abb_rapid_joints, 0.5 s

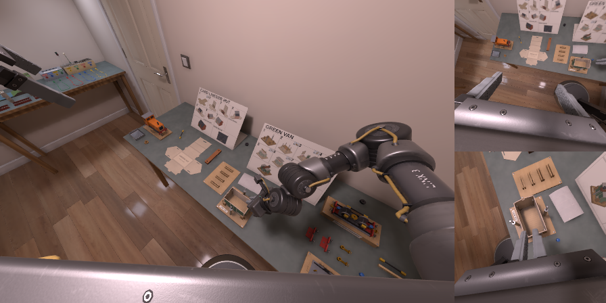R joints 78 24 -119 130 -44 -53 -50, 385 -84 184, 35 35 -87, 71 -70 0, 11. L joints 5 130 36 129 -65 30 -60, 405 370 664, 51 -6 -86, -55 -79 -28, 110. Torso joints 934. Base. Camera 127 4 806, 64 3 -76, 4 -100 0
T_ROB_R: MoveAbsJ [78.0,24.3,-119.1,130.0,-43.9,-53.0,-50.1], vmax, fine, tool0;
T_ROB_R: g_MoveTo 11.2;
T_ROB_L: MoveAbsJ [4.9,130.0,36.0,129.1,-65.0,30.0,-60.2], vmax, fine, tool0;
T_ROB_L: g_MoveTo 110.0;
Set_torso [934.1];
Set_base [0.0,0.0,0.0];

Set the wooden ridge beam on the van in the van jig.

T_ROB_R: MoveAbsJ [78.0,24.5,-119.1,130.1,-43.9,-53.0,-50.2], vmax, fine, tool0;
T_ROB_L: MoveAbsJ [4.7,130.2,36.1,129.0,-64.9,30.0,-60.0], vmax, fine, tool0;
Set_base [0.0,0.0,-15.3];
